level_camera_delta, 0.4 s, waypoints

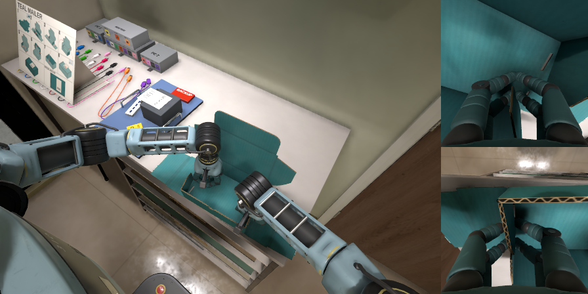R 124 693 282, 15 97 17, -84 3 54, 0, tips 18 -9 129, 19 7 129, -19 3 129, -19 -11 130. L -17 704 396, -1 100 0, -99 -1 17, 0, tips 18 7 129, 19 -3 129, -19 -6 129, -19 8 130. Base. Camera 1591, 3 80 61, 100 -3 0

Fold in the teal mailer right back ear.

R501506503500500500500t501504499i500494498m500490496r500514494 L500506500499501501500t500476485i500533472m500535473r500464473 B500500500
